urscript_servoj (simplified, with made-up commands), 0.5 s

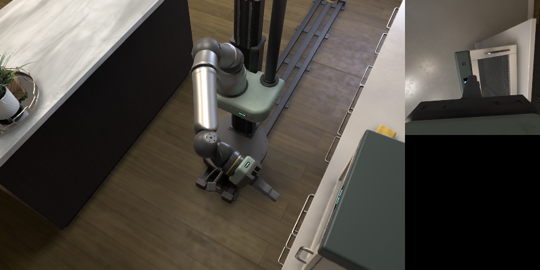R joints -7 38 30 60 54 52 10, 628 447 312, 10 95 -29, -5 -29 -96, 0. Torso joints 433. Camera 998 521 1166, -44 -33 -84, -51 86 -7
servoj([-0.1239, 0.6592, 0.5181, 1.0433, 0.9355, 0.9107, 0.1702])
rq_move(255)
set_torso([0.433])

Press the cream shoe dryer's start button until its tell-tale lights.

servoj([-0.2079, 0.8701, 0.6875, 0.9250, 1.1266, 0.6998, -0.0755])
rq_move(254)
